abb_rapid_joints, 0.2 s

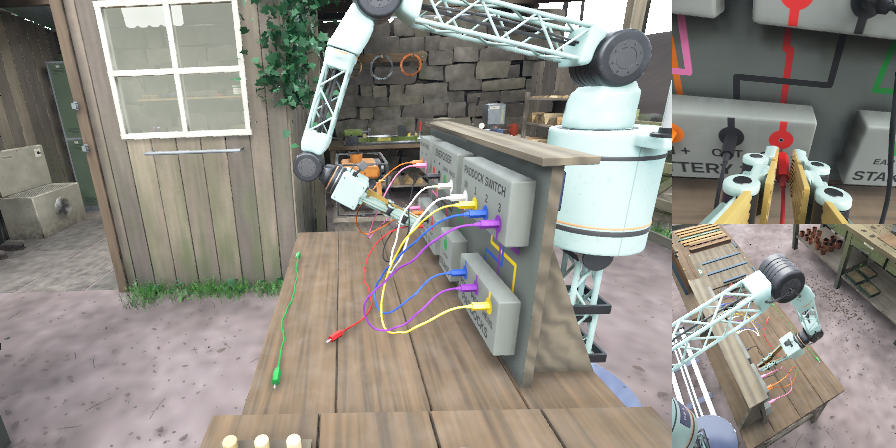R joints -2 70 90 7 80 3, 564 58 139, -87 9 -49, 11 99 0, 14. Torso joints 331. Camera 757 1141 494, 2 -95 -32, -100 -1 -4
MoveAbsJ [-1.8,70.4,90.1,7.0,79.8,2.7], vmax, fine, tool0;
g_MoveTo 13.6;
Set_torso [330.7];

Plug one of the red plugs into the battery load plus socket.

MoveAbsJ [-1.8,70.0,91.6,7.0,78.6,2.6], vmax, fine, tool0;
g_MoveTo 0.0;
